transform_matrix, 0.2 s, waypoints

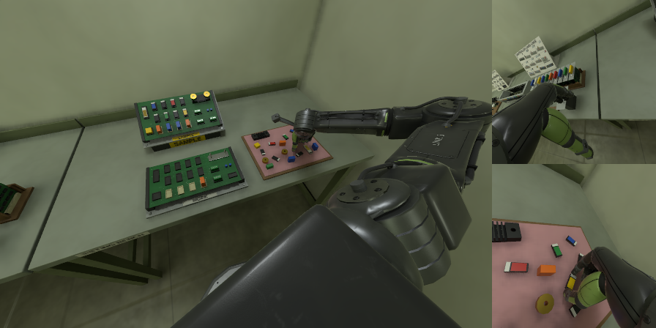R 373 -533 15, 0 0 -100, 45 -89 0, 17, tips 15 24 125, 15 69 125, 6 43 74, -10 40 66, -21 40 59. L 437 380 263, 0 0 -100, -98 -20 1, 96, tips 15 12 123, 21 -106 124, 4 -106 125, -13 -107 122, -28 -104 102. Base. Head -36 51. Camera 81 -45 525, 51 -38 -77, -59 -80 0
right matrix: 0.893 0.450 0.003 0.373 0.450 -0.893 0.003 -0.533 0.004 -0.002 -1.000 0.015; gripper: 0.017; thumb: 0.015 0.024 0.125; index: 0.015 0.069 0.125; middle: 0.006 0.043 0.074; ring: -0.010 0.040 0.066; little: -0.021 0.040 0.059
left matrix: 0.199 -0.980 -0.005 0.437 -0.980 -0.199 -0.005 0.380 0.004 0.006 -1.000 0.263; gripper: 0.096; thumb: 0.015 0.012 0.123; index: 0.021 -0.106 0.124; middle: 0.004 -0.106 0.125; ring: -0.013 -0.107 0.122; little: -0.028 -0.104 0.102
base: 0.000 0.000 0.000
head: -0.637 0.884

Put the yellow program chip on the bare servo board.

right matrix: 0.893 0.450 -0.005 0.372 0.450 -0.893 0.010 -0.532 0.001 -0.011 -1.000 0.012; gripper: 0.001; thumb: 0.016 0.033 0.122; index: 0.016 0.060 0.123; middle: 0.006 0.043 0.072; ring: -0.010 0.040 0.063; little: -0.021 0.040 0.057
left matrix: 0.199 -0.980 -0.005 0.437 -0.980 -0.199 -0.004 0.379 0.003 0.006 -1.000 0.263
